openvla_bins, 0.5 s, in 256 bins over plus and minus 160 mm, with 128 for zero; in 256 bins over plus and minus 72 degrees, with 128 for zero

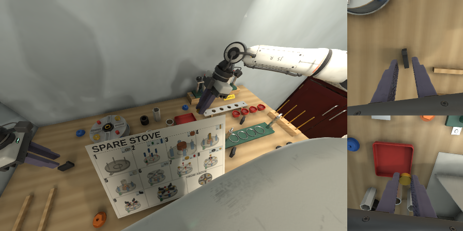R 127 -29 552, -30 69 66, 24 73 -64, 23. L -472 179 458, 9 62 78, 50 65 -57, 28. Base. Head -24 49. Camera 1368, 0 -66 -75

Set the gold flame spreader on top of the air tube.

31 136 121 128 137 138 0 128 135 135 128 128 128 57 128 128 128 128 128
